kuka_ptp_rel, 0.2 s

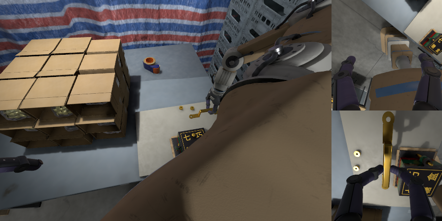R joints 45 94 -92 115 -45 -16 -38, 159 -517 207, 1 -1 -100, -79 61 -1, 9, tips 0 -13 145, 0 13 146. L joints 133 18 -84 120 -84 45 -73, 253 128 578, 0 0 -100, 0 -100 0, 126, tips 0 75 146, 0 -74 147. Torso joints 697. Base. Head -48 56. Camera 61 -56 804, 37 -41 -83, -74 -67 0

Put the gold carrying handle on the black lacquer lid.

R: PTP_REL {A1 -2.16, A2 -3.54, A3 -0.54, A4 10.84, A5 -1.48, A6 -10.97, A7 10.15}
R: GRIP(0.0)
L: PTP_REL {A1 0.00, A2 -0.07, A3 -0.03, A4 -0.08, A5 0.00, A6 -0.01, A7 -0.03}
